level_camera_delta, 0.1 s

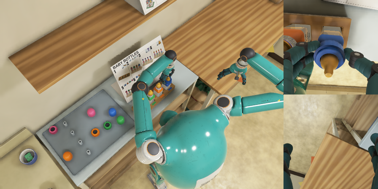R 554 1171 771, 0 100 1, -95 0 30, 126, tips 0 -75 146, 12 74 147, -12 74 147. L 190 1322 875, 2 100 -1, 69 0 72, 40, tips 0 29 145, 12 -25 146, -12 -33 146. Base. Camera 1453, 1 87 49, 100 -2 0

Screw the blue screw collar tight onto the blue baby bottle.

R500500500 L501502500500558499485t500474490i500519494m500525493 B500500500
